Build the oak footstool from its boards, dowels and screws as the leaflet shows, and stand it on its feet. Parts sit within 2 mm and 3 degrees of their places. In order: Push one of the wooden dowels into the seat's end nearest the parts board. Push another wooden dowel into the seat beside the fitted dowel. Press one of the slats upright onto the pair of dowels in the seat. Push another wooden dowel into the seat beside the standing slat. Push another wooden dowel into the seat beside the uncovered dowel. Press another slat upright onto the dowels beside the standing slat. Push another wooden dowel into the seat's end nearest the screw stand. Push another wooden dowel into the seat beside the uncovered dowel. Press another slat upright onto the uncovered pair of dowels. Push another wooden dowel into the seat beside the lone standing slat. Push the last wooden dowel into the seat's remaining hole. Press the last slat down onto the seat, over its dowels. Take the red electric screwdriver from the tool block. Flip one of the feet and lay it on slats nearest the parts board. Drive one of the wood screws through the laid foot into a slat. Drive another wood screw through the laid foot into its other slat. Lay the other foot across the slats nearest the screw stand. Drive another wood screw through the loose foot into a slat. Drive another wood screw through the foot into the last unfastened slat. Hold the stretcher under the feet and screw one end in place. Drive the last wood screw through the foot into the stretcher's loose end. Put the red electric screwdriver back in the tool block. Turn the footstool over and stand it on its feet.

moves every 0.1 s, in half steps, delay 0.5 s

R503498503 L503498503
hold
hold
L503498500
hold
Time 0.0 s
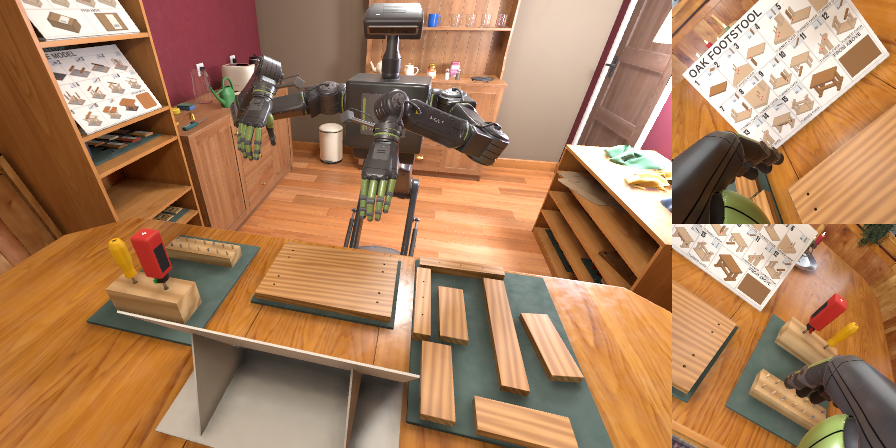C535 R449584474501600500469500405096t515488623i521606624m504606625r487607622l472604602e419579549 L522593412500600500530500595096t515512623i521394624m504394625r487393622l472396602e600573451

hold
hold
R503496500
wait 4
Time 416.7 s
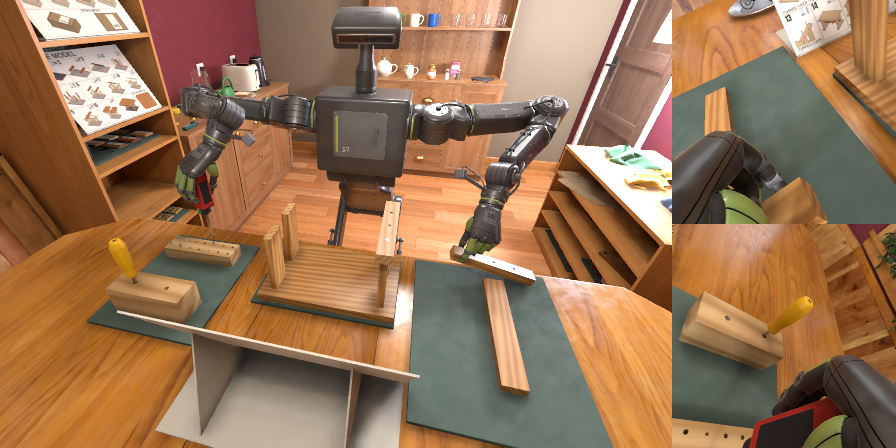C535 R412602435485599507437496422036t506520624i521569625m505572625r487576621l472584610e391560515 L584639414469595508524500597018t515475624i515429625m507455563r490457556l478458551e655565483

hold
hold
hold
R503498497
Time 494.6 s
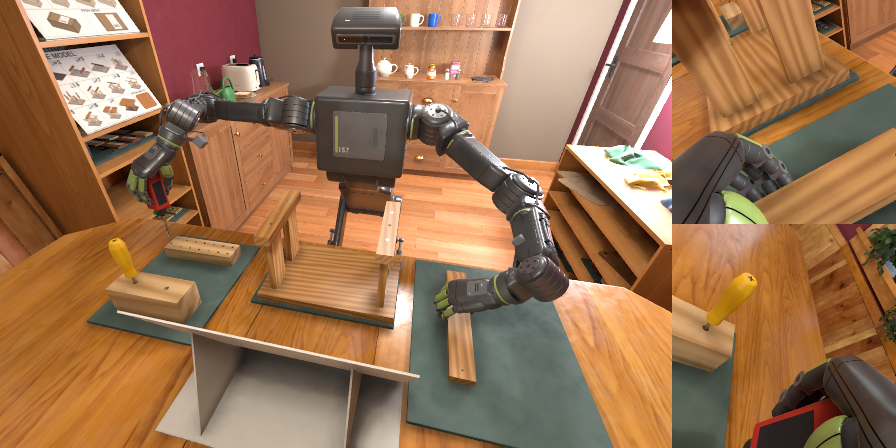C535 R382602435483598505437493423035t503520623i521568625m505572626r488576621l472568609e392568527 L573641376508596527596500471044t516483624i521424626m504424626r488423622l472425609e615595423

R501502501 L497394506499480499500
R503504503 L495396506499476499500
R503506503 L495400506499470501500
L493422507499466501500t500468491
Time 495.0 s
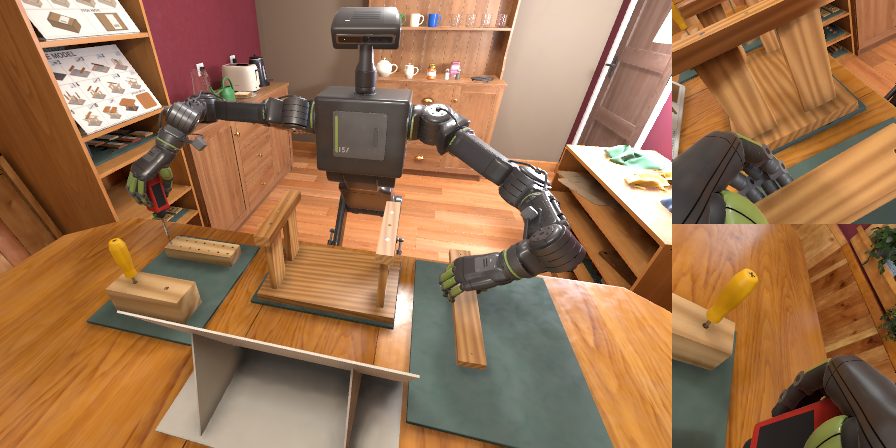C535 R381604435483598505437493423035t504520623i522568625m505572626r487576622l472568609e392568527 L572622376506596527597500477044t516483624i521424626m504424626r488424622l473426609e618588423

R500500503 L493448507500464500500
R500486503 L490466507500464500500
R500470503499500499500 L490476507497464500500
R501454501 L492480509497464500500
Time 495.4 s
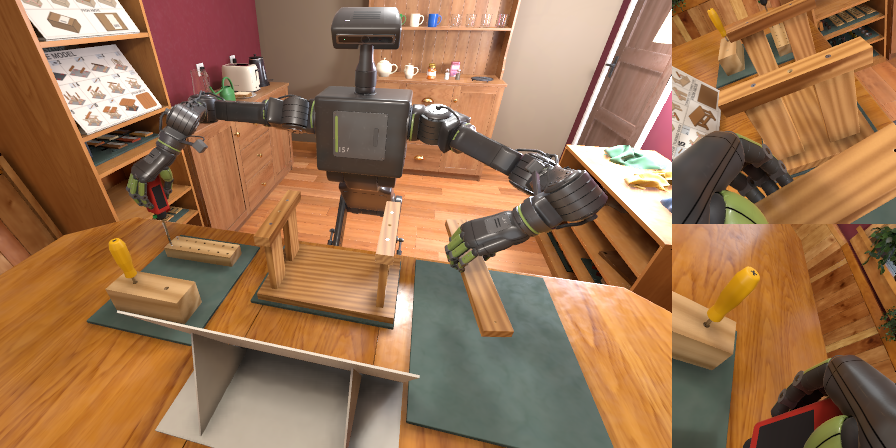C535 R381605435483598505437493423035t504520623i522568625m505572626r487576622l472568609e392568527 L571600377501596527600500496044t516483624i521424626m504424626r488424622l473427609e622580423

R503450503 L492480512499464499500e528488523
R503448503 L486482515499464499500
R500452503501500501500 L479486516497464500500
R500468500 L471490519497464497500
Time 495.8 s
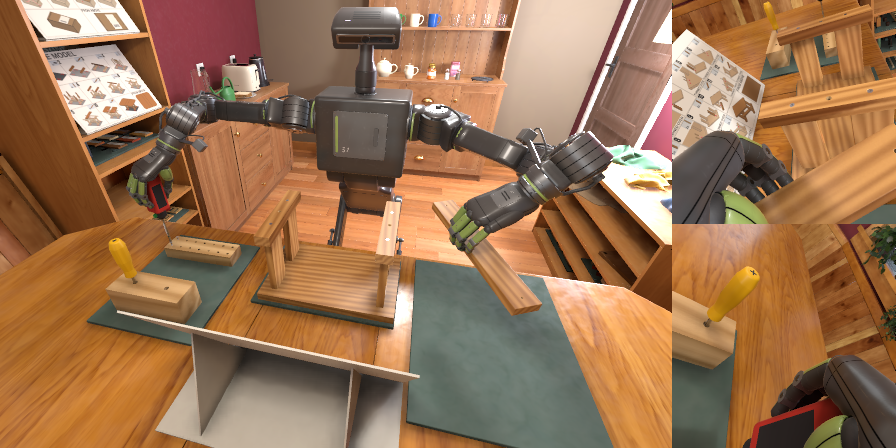C535 R381602435483598505437493423035t504520623i522568625m505572626r487576622l473568609e392568527 L568592378494596526597500523044t516483624i521424626m504424626r487424622l473427609e627579428

R501486501 L464492524496464496500
L456492527494464497500
L453494530494464497500
L452496531496464496500t499468491m501511496
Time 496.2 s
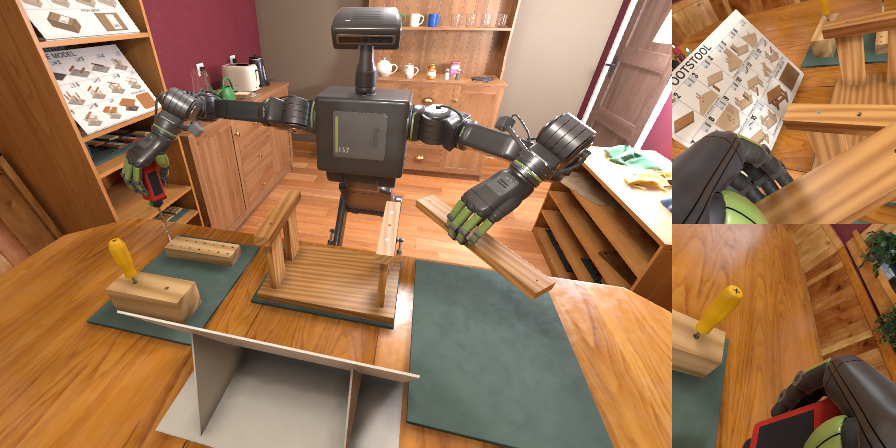C535 R381592435483598505437493423035t504520623i522568625m505572626r487576622l473568609e392566526 L565589381488597522587499549044t516483624i521424626m504424626r487424622l473427609e633577433

L452498531496464496500
Rr501495499l499500500 L453496530496464496500
L452496531496464496500
L450496533496464496500
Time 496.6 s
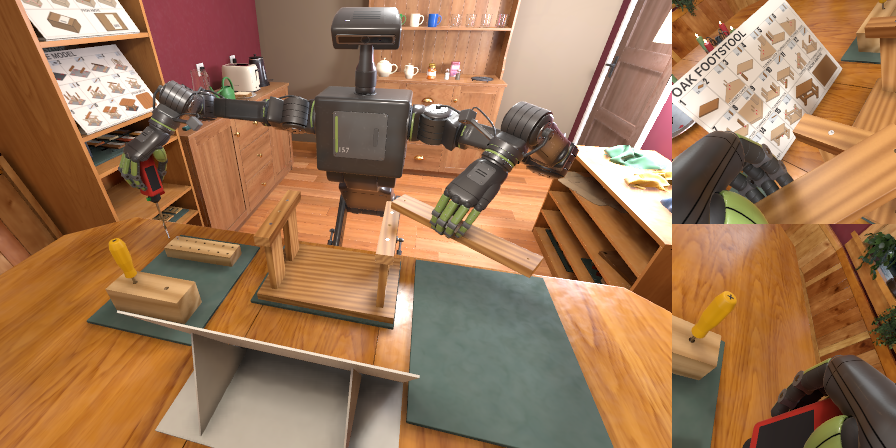C535 R381591435483598505437493423035t504520623i522568625m505572626r487576622l473568609e392566525 L555588386486598516571499571044t516483624i521424626m504424626r487424622l473427609e635575434

L444498533496464493500
L430506533495470490500e417478442
L413514534494476489500e392474437
L403520533494486486500e374474442
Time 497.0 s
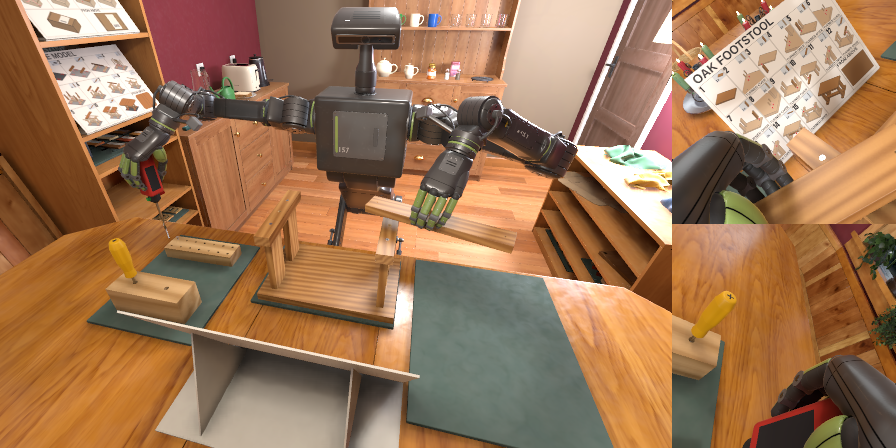C535 R381591435483598505437493423035t504520623i522568625m505572626r487576622l472568609e392566525 L544588392486599509549500587044t515483624i521424626m504424625r487424622l473426609e630574429

L403524530495494485500e380466456
L409526527497498486500e389452473
L421526522497500489500e408456485
L438524519498500493500e425482490
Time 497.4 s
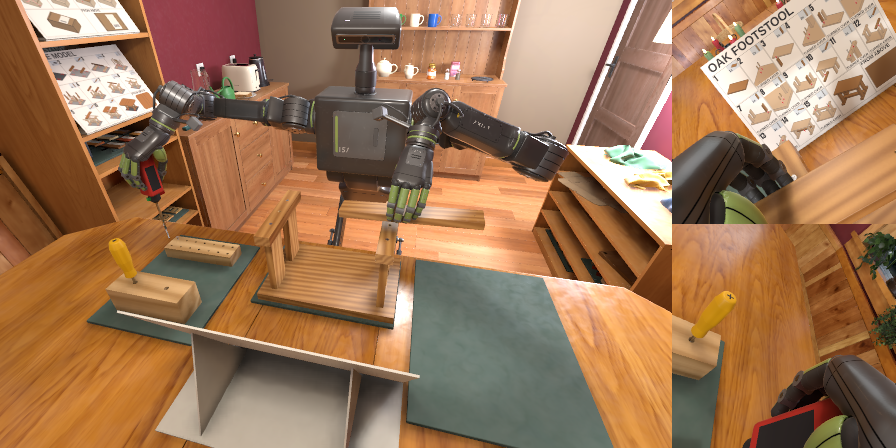C535 R381591435483598505437493423035t504520623i522568625m505572626r487576622l471568609e392565525 L528590399491600502528501596044t515483624i521424626m504424625r487424622l473426609e612569417

Rt504531491l502500500 L458522513e445500495
L479512508499500499500
hold
hold
